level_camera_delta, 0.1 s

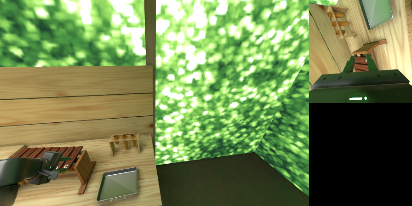R -446 493 344, 3 77 64, -14 64 -76, 36. Base. Camera 808, 0 41 91, 100 0 0

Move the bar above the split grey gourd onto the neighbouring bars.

R452520489518495500500 B500500500
